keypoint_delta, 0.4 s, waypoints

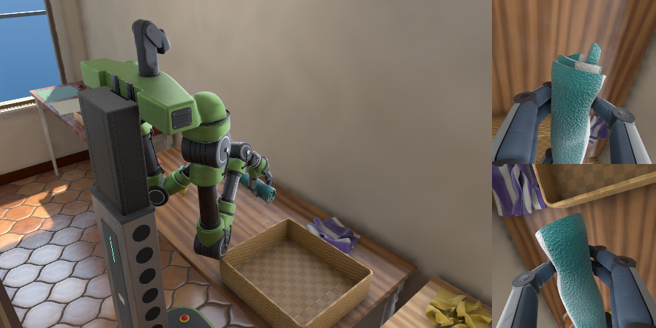R 74 898 1403, 15 98 9, -83 17 -53, 18, tips 0 -18 146, 12 18 147, -12 18 147. L -22 899 1514, 13 99 11, 72 -17 67, 16, tips 0 17 146, 12 -16 147, -12 -17 146. Base. Camera 1920, 0 48 88, 100 -1 0

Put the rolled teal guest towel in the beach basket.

R500500500497501497505499502t500502499i500499500m500499500 L500500500497500496504499502t500498499i500502499m500501500 B479393500
